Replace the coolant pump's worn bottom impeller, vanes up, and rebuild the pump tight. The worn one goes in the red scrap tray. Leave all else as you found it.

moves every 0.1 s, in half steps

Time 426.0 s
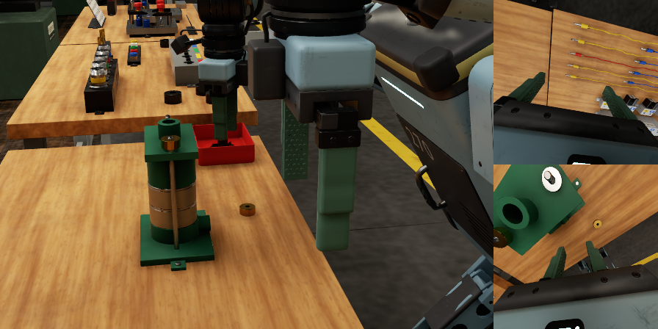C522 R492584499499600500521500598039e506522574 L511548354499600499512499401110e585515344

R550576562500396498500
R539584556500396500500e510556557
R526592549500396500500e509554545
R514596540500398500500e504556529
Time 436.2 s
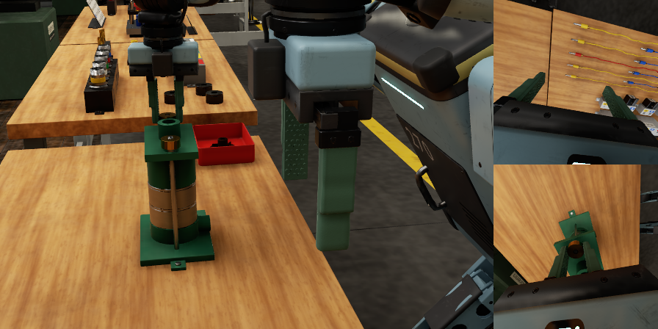C522 R465579504499600500600501504029e509512566 L511548354499600499512499401110e585515344

R500504500500398500508
R500504502498382500500
R502500500500382500500
R500498500500382502500
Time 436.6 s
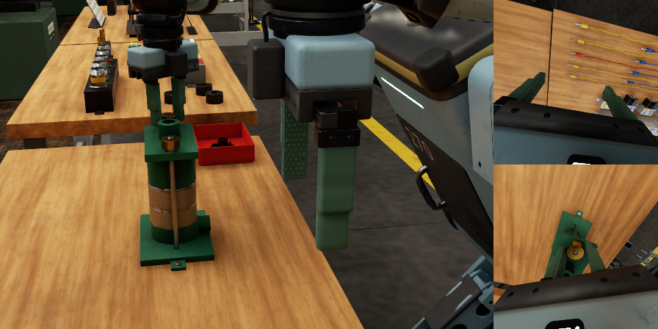C522 R465579504500600500565500576037e505522570 L511548354499600499512499401110e585515344

R498500500500382502500
R500500500500382500500
R500500500500382500500e493518503
R500500500498382500500
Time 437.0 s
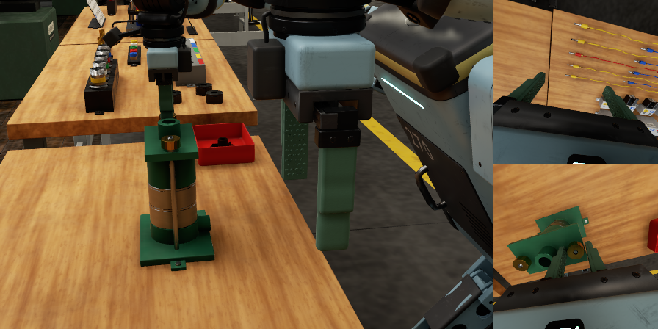C522 R465579504500600500481500598037e503526571 L511548354499600499512499401110e585515344

R500500500498384500500
R500500500500386502500e494514499
R500500500500390502500e500500500
R500498500500388500500
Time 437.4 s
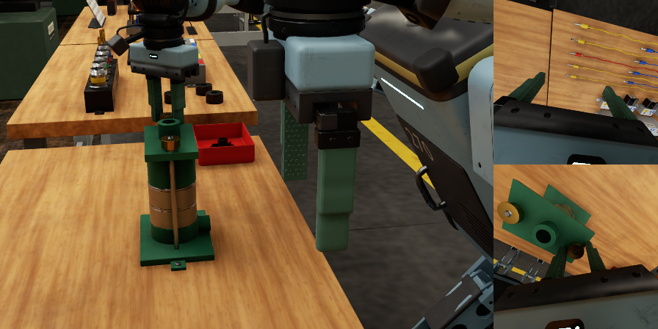C522 R465579504500600500413500550037e502529571 L511548354500600499512499401110e585515344

R500498500500384500500e496510499
R500502500498384500500
R500500500498382500500
R500500500500382500500e496510499
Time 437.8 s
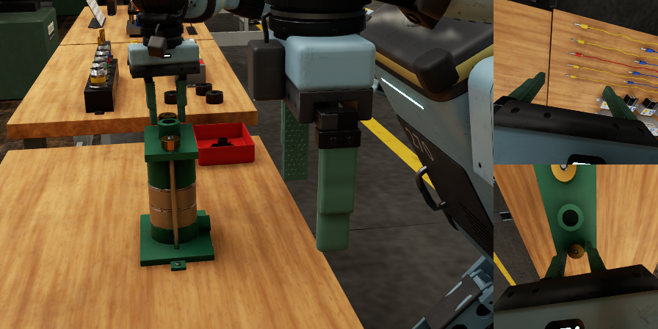C522 R465579504500600500407500464037e501533572 L511548354500600499512499401110e585515344

R500500500500382502500
R500500500500382502500
R500500500500382500500
R500500500500382500500e497508497
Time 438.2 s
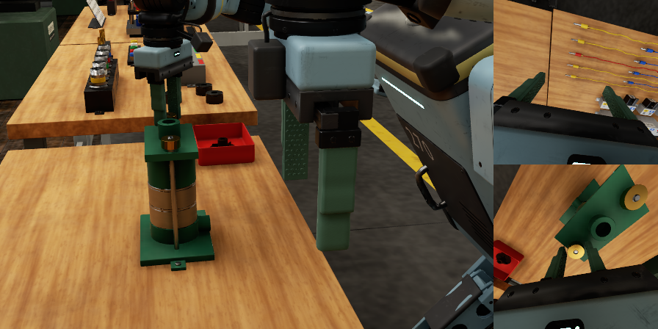C522 R465579504500600500470500405037e500536572 L511548354499600499512499401110e585515344

R500500500500382500500
R500500500500382500500
R500500500498390500487
R500500500500462500500e500500500
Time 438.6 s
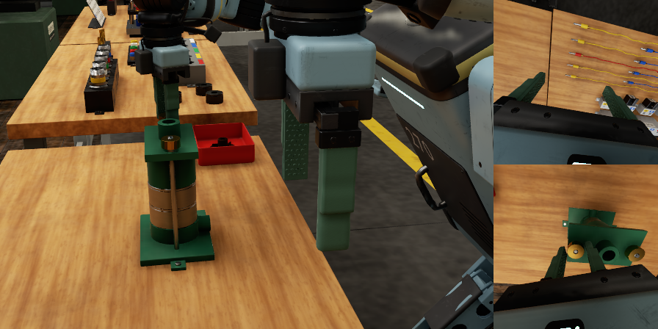C522 R465579504500600500553500415034e499539571 L511548354499600499512499401110e585515344

R500500500500556500500
R500500500500606500500
R500502500502618500500e505486503
R500502500502620498492
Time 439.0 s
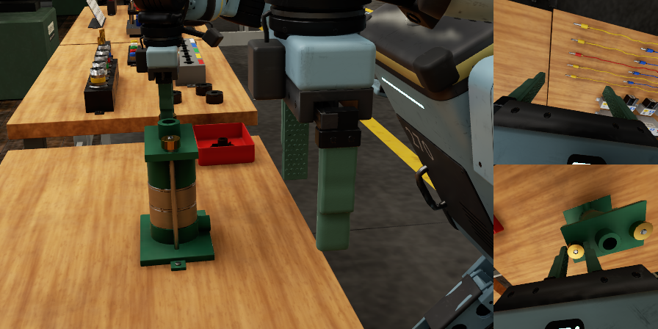C522 R465579504500600500495500400029e500536572 L511548354499600499512499401110e585515344

R500502500500620498500
R500502500500618498500e504488501
R500502500500618498500
R500502500500618498500
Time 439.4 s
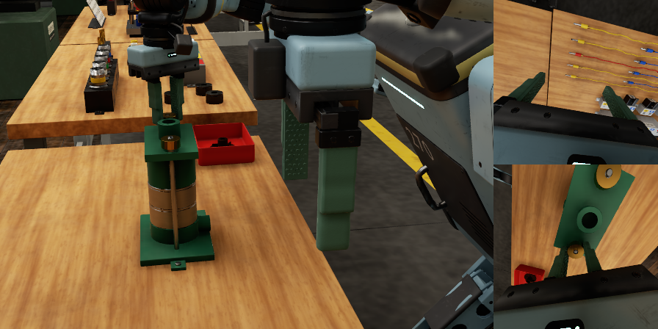C522 R465579504500600500418500443029e501533572 L511548354499600499512499401110e585515344

R500502500502616498500e505482497
R500502500502618498500
R500502500500618498500
R500502500500618498500e506482499
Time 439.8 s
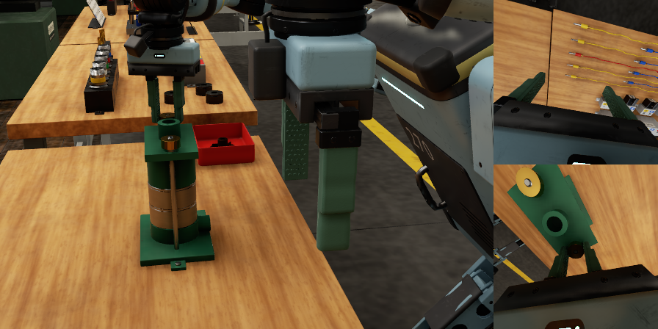C522 R465579504500600500404500528029e502530571 L511548354499600499512499401110e585515344

R500502500500618498500
R500502500500618498500
R500502500500618498500
R500502500500618498500e507480495
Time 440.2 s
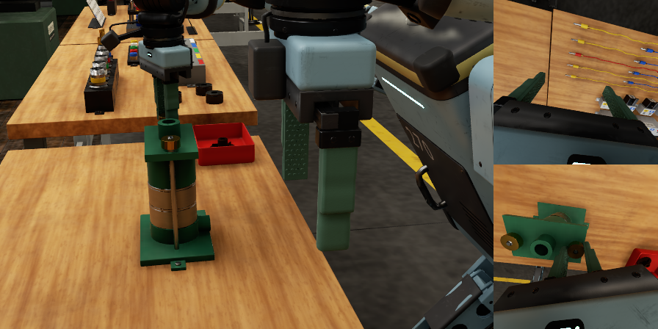C522 R465579504500600500462500592029e503526571 L511548354499600499512499401110e585515344

R500502500500618498500
R500502500500618498500
R500502500500618498500e508478493
R500502500502620498500
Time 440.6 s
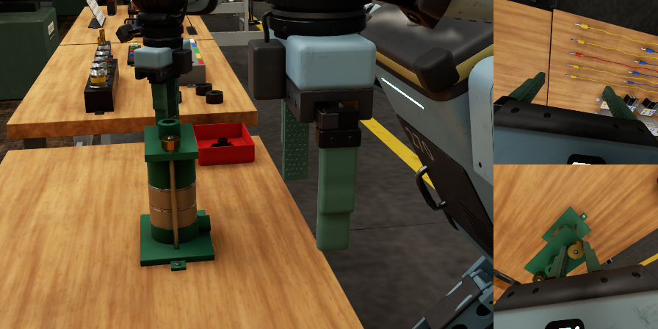C522 R465579504500600500548500588029e505522570 L511548354499600499512499401110e585515344

R500502500502618498500
R500502500502618498500
R500502500502614498500e510476490
R500502500500578498500
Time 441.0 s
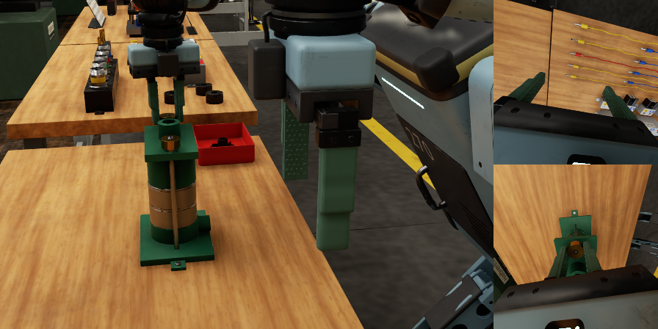C522 R465579504500600500598500519029e507517568 L511548354500600499512499401110e585515344

R500502500500532500500
hold
hold
R500502500500450500510
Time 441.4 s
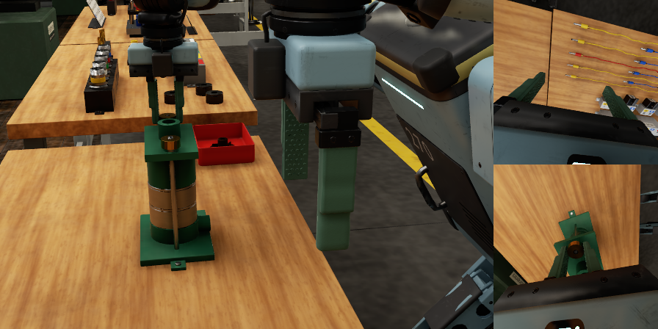C522 R465579504500600500600500504029e507516568 L511548354499600499512499401110e585515344

R500502500500400500508
R500502500500380500500e490522506
R500500500500380500500
R500498500500382500500
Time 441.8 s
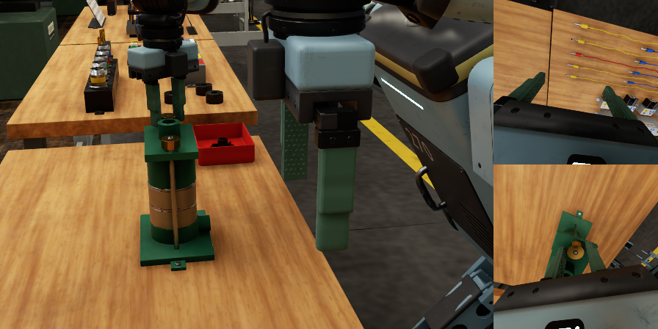C522 R465579504500600500565500576037e505521569 L511548354499600499512499401110e585515344

R500498500498382502500
R498500500498384502500e494516507
R500500500500384500500
R500500500500382500500
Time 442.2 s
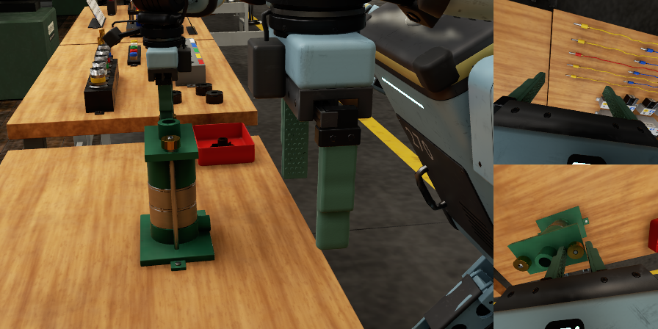C522 R465579504500600500482500598037e503525571 L511548354499600499512499401110e585515344

R500502500500380500500
R500500500500382502500e495516503
R500498500498382502500
R500498500498382500500e496512501
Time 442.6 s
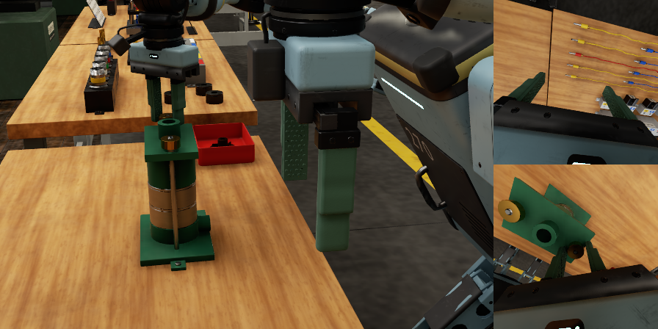C522 R465579504500600500411500546037e502529571 L511548354500600499512499401110e585515344

R500500502500384500500
R500500500500382500500
R500502500500380500500
R498500500498382502500e498510502
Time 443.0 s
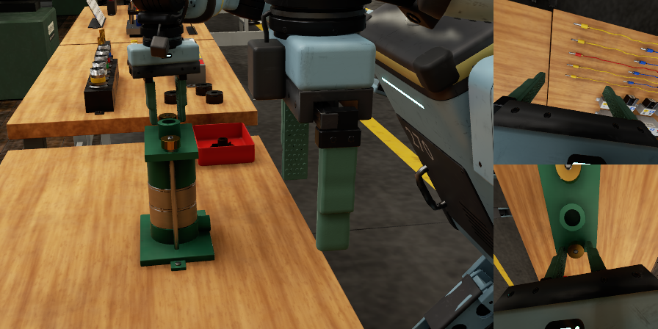C522 R465579504500600500408500460037e501533571 L511548354499600499512499401110e585515344

R500500500500382502500
R502500500500382500500
R500500500500382500500
R498500500500382500500e497508497
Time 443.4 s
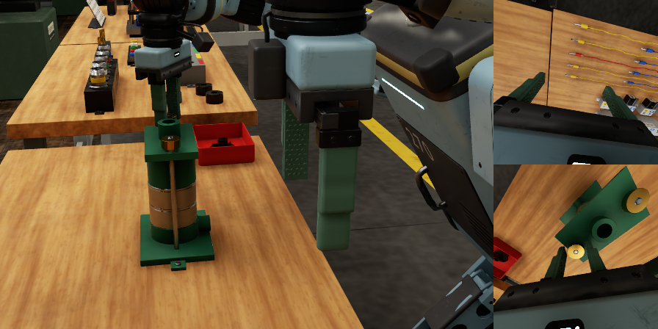C522 R465579504500600500474500404037e500536572 L511548354499600499512499401110e585515344

R500500500500382500500
R500500500500382500500
R500500500500398500487
R500500500500482500500e502498502
